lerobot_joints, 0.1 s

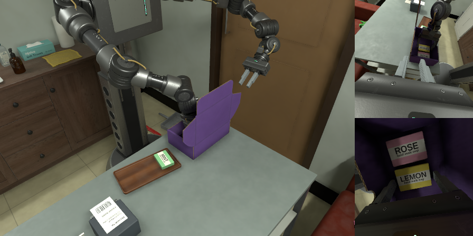R joints 66 4 -99 58 -55 -7 49, 553 -9 807, 3 26 -97, 100 2 4, 98. L joints 79 39 -100 64 -39 46 39, 632 221 1005, 3 -81 -58, -100 -2 -2, 30. Torso joints 847. Base. Camera 1193 -676 1609, -60 52 -61, 68 73 -5
{"right_j1.pos": 66.0, "right_j2.pos": 3.8, "right_j3.pos": -99.3, "right_j4.pos": 57.8, "right_j5.pos": -54.9, "right_j6.pos": -6.9, "right_j7.pos": 49.4, "right_grip.pos": 89, "left_j1.pos": 78.9, "left_j2.pos": 39.0, "left_j3.pos": -99.5, "left_j4.pos": 63.7, "left_j5.pos": -39.3, "left_j6.pos": 45.8, "left_j7.pos": 39.2, "left_grip.pos": 27, "t1.pos": 847.5, "forward.pos": 0.0, "left.pos": 0.0, "turn_left.pos": 0.0}

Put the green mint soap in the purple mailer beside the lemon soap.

{"right_j1.pos": 68.5, "right_j2.pos": 6.4, "right_j3.pos": -97.0, "right_j4.pos": 65.4, "right_j5.pos": -58.1, "right_j6.pos": -9.3, "right_j7.pos": 53.4, "right_grip.pos": 89, "left_j1.pos": 78.9, "left_j2.pos": 39.0, "left_j3.pos": -99.5, "left_j4.pos": 63.8, "left_j5.pos": -39.3, "left_j6.pos": 45.7, "left_j7.pos": 39.3, "left_grip.pos": 27, "t1.pos": 847.6, "forward.pos": 0.0, "left.pos": 0.0, "turn_left.pos": 0.0}
